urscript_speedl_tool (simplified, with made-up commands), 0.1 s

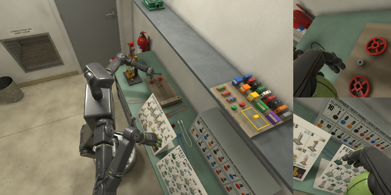R 55 909 344, -1 100 -1, 98 1 19, 96, tips 15 -12 123, 21 106 124, 4 106 125, -13 107 122, -28 104 102. L 102 1213 1178, -2 100 1, -17 1 -98, 66, tips 15 -6 124, 24 -87 125, 7 -87 125, -10 -40 66, -21 -39 60. Base. Camera 2114, 3 80 60, 100 -4 0

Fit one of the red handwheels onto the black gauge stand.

right: speedl(in_tool([0.000, 0.000, 0.000, 0.00, 0.00, 0.00]), a=5)
right: rq_move(0)
right: set_thumb([0.000, 0.000, 0.000])
right: set_index([0.000, 0.000, 0.000])
right: set_middle([0.000, 0.000, 0.000])
right: set_ring([0.000, 0.000, 0.000])
right: set_little([0.000, 0.000, 0.000])
left: speedl(in_tool([0.003, 0.003, 0.008, -0.02, 0.01, -0.02]), a=5)
left: rq_move(80)
left: set_thumb([0.000, 0.000, 0.000])
left: set_index([0.000, 0.000, 0.000])
left: set_middle([0.000, 0.000, 0.000])
left: set_ring([0.000, 0.000, 0.000])
left: set_little([0.000, 0.000, 0.000])
set_base([0.000, 0.000, 0.00])
